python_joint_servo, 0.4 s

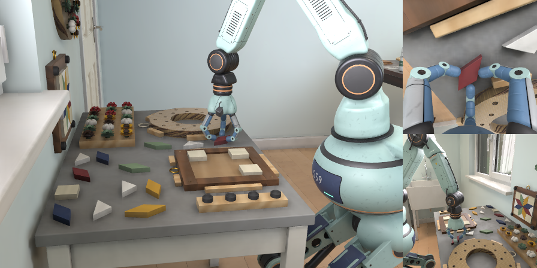R joints 38 20 128 17 25 1, 268 -234 10, 0 1 -100, 59 -81 -1, 36, tips 0 -27 133, 21 14 132, -22 14 132. Torso joints 167. Base. Camera 667 945 443, -26 -91 -32, -96 27 1
arm.servo_j([0.666, 0.351, 2.227, 0.292, 0.436, 0.015])
arm.gripper.move(0.036)
arm.move_thumb(0.000, -0.027, 0.133)
arm.move_index(0.021, 0.014, 0.132)
arm.move_middle(-0.022, 0.014, 0.132)
torso.move(0.167)
base.move(0.000, 0.000, 0.000)

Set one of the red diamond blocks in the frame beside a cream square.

arm.servo_j([0.659, 0.282, 2.228, 0.253, 0.499, 0.013])
arm.gripper.move(0.021)
arm.move_thumb(0.000, -0.024, 0.132)
arm.move_index(0.020, 0.011, 0.131)
arm.move_middle(-0.019, 0.011, 0.131)
